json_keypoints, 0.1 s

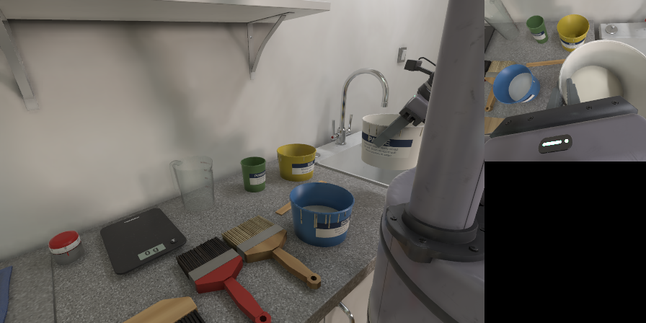R 427 41 199, 36 50 -79, 86 -51 7, 10. Camera -263 293 424, 91 16 -37, 14 -99 -7
{"arm": {"points": [384.0, -18.8, 293.4, 414.5, 49.0, 198.0, 440.0, 33.7, 199.9]}}

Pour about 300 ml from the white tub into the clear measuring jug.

{"arm": {"points": [381.9, -12.2, 297.0, 416.3, 52.8, 201.7, 433.6, 42.9, 203.2]}}
